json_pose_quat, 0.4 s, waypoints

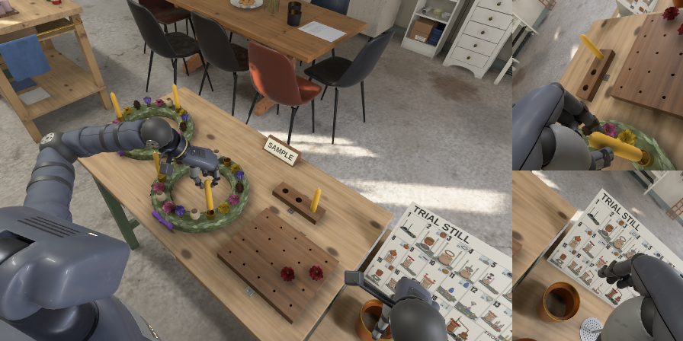R 469 -363 216, 0 0 -100, 100 0 0, 96, tips 15 -12 123, 21 106 124, 4 106 125, -13 107 122, -28 104 102. L 473 183 171, 0 0 -100, -78 62 0, 6, tips 15 -32 124, 15 -61 125, 7 -45 63, -10 -42 56, -22 -41 51. Base. Camera 104 -287 869, 53 42 -73, 65 -76 4
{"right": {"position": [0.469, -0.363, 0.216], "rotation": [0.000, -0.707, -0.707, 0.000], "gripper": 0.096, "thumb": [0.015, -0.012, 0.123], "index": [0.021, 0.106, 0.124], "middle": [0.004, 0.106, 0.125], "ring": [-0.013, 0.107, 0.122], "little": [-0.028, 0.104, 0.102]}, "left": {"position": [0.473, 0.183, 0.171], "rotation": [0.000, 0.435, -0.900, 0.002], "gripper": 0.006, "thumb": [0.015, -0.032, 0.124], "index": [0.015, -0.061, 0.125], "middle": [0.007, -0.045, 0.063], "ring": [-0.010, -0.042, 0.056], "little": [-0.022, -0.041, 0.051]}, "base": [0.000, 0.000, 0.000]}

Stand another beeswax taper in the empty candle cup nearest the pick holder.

{"left": {"position": [0.472, 0.183, 0.145], "rotation": [0.001, 0.435, -0.900, 0.001], "gripper": 0.000, "thumb": [0.016, -0.040, 0.122], "index": [0.017, -0.053, 0.123], "ring": [-0.011, -0.042, 0.056], "little": [-0.021, -0.041, 0.051]}}
